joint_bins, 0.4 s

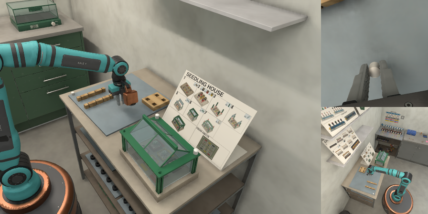R joints 15 1 110 0 68 86, 625 -151 53, 1 0 -100, 98 -19 1, 18. Base. Camera -60 -1062 865, 60 54 -60, 69 -72 4

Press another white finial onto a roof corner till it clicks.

157 117 123 128 144 99 1 128 128 128
